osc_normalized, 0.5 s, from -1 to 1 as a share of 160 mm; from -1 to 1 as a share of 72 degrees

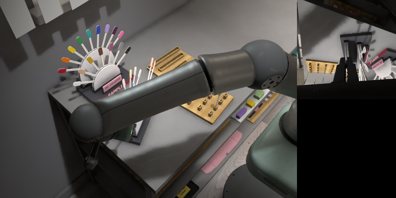R 397 475 158, 23 -48 -85, 90 44 0, 3. Camera 21 716 793, 48 -44 -76, -71 -70 -4

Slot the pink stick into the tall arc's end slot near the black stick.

[0.029, -0.063, -0.039, 0.000, 0.000, 0.000, 1.00]
